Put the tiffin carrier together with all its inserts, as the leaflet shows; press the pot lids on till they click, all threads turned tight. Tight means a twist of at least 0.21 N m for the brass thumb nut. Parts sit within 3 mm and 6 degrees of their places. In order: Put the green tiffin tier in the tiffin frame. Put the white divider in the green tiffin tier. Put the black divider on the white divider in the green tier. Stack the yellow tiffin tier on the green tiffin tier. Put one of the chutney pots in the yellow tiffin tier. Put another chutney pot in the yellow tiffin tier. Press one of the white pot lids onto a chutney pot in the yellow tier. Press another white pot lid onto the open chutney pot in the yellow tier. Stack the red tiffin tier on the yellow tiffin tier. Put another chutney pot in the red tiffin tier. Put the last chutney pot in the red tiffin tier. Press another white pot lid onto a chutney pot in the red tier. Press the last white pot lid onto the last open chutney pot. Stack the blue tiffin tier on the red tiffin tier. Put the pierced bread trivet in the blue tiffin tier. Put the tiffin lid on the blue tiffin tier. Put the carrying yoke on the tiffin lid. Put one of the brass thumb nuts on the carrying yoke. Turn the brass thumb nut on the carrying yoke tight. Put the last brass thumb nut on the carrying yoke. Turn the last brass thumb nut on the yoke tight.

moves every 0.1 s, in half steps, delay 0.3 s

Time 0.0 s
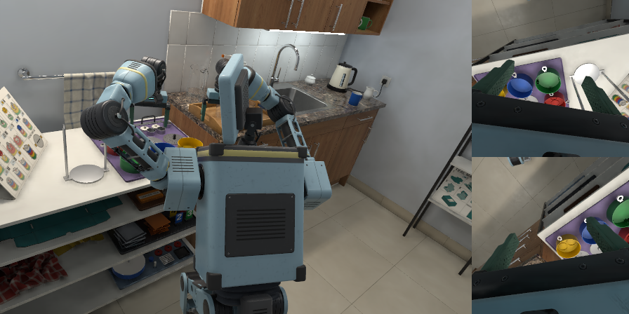C530 R510647565500600499403500476110e577628583 L448649535499600500403499476110e430612462

hold
R500494500 L500494500e483508507
R501482497e502480496 L502482499e461512516
R501466497e503464494 L501468497e457504521
R500452500e501456490 L499454498e466490520
R500448500e500454488 L500448500e476480519
R502452499503500501500e501456490 L500452500e485474514
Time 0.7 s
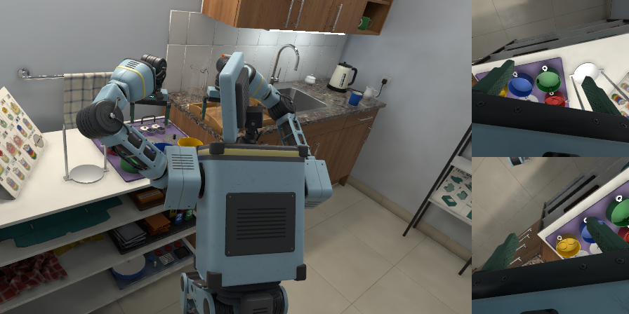C530 R510644565500600499403500476110e577626582 L448646534499600500403499476110e426613464

R500458500e502458492 L500458500500500500500e489472509
R500462500500500500500e501460495 L500462500e490470506
R498460501e501460495 L500460500e491468508
R499466503e502462496 L499466503e491468508
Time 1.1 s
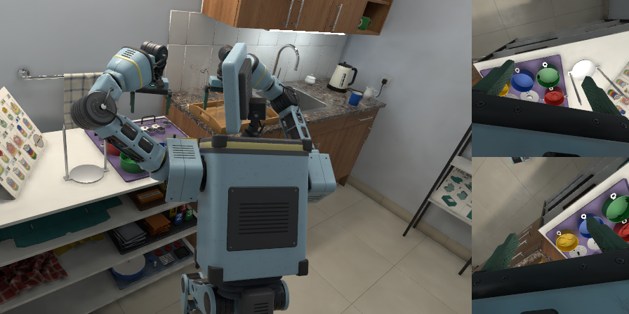C530 R511633565500600500403500476110e577616580 L448635534499600500403499475110e421609468

R499478503e504472500 L499480503e490476506
R499496503497500499500e502490503 Le491492508
hold
R500500500500500500500
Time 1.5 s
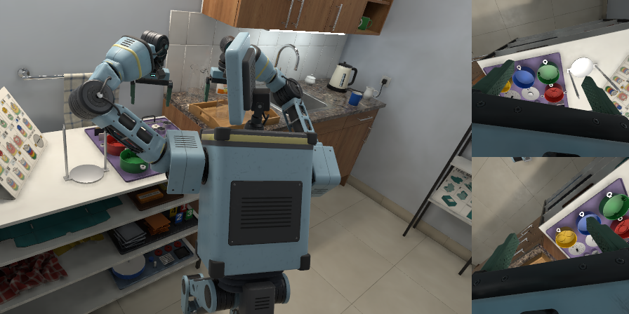C530 R510625565500600500403500476110e577607578 L448627534499600501403499475110e419602469

L500498500500500500500
hold
B500500501
B500499504
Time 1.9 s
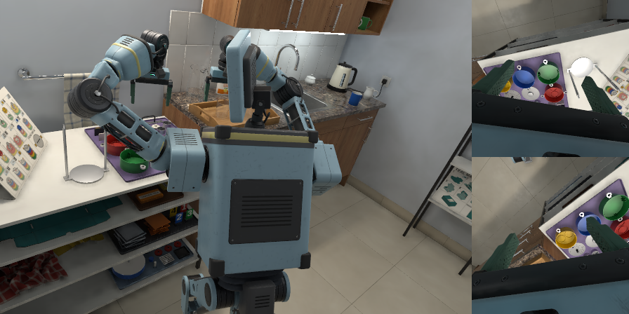C530 R510625565500600499403500476110e578606578 L448627534499600500403499475110e418601470

L500498500 B500498509
B501498515
B501497521
B501495526
